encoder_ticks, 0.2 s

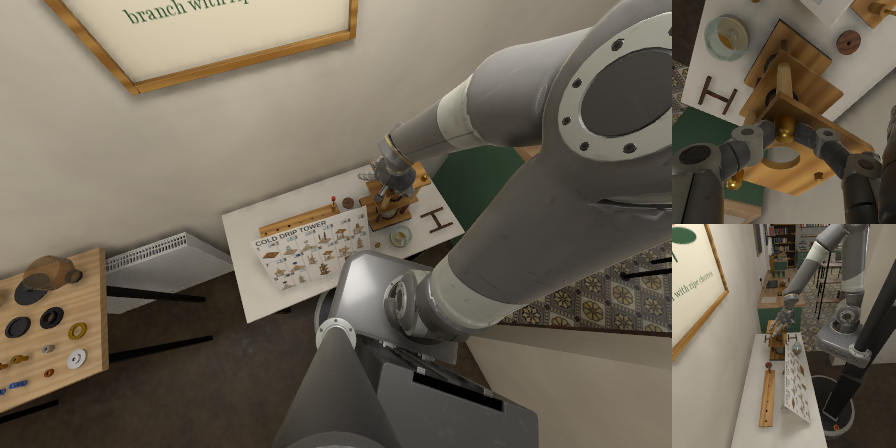R joints -10 7 15 142 -42 27 -19, 425 103 335, 26 -10 -96, 37 93 1, 14, tips 0 -19 175, 30 108 170, 0 18 177, -30 95 176. Torso joints 893. Base. Head 17 69. Camera -8 172 996, 35 10 -93, 29 -96 0
1938,2128,2216,3667,1568,2351,1834,14,0,-19,175,30,108,170,0,18,177,-30,95,176,893,0,0,2048,2237,2829

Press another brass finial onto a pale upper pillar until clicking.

1937,2137,2214,3667,1562,2349,1841,0,0,-2,168,30,109,170,0,-10,165,-30,95,176,892,0,0,2048,2236,2829
